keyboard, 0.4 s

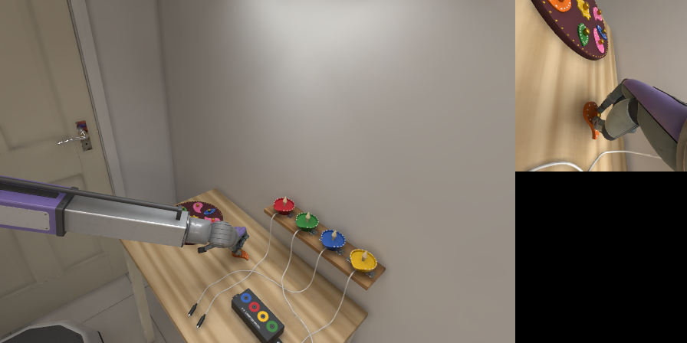R -6 802 738, 40 92 3, -7 0 100, 0, tips 15 38 120, 16 62 122, 7 35 83, -8 30 75, -17 31 67. Base. Camera 825, 4 53 85, 100 -8 0

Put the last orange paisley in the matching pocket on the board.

> a2 r12 w1 thumb 0 -2 2 index 0 1 1 middle 0 -2 -6 ring 0 -2 -5 little 0 0 -5
